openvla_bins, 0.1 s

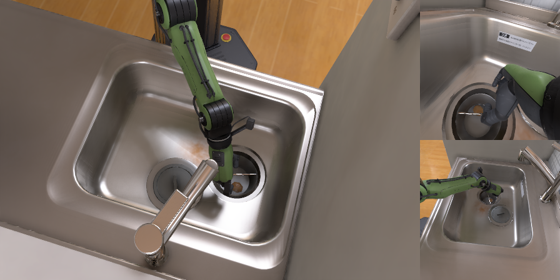R 69 105 1146, 32 36 88, -22 93 -30, 29, tips 16 17 107, 16 78 107, 6 43 74, -10 41 66. Camera 1134, 6 -38 -92

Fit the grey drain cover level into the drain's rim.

118 127 123 132 133 139 78 128 128 128 128 128 128 128 128 128 128 128 128
